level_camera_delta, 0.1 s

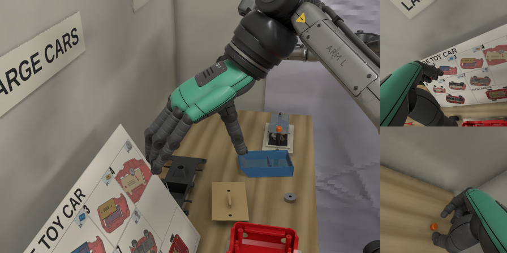R 25 620 1212, -1 100 0, -84 -1 54, 18, tips 15 24 124, 15 70 126, 6 43 74, -10 41 66, -21 39 59. L 3 314 482, 0 100 0, 99 0 15, 96, tips 15 12 123, 21 -106 124, 4 -106 125, -13 -107 122, -28 -104 102. Base. Camera 654, -1 50 87, 100 3 0

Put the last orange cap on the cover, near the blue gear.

R499501500500500500499t500500500i500500500m500500500r500500499l499500500 L500500500500500500500 B500500500
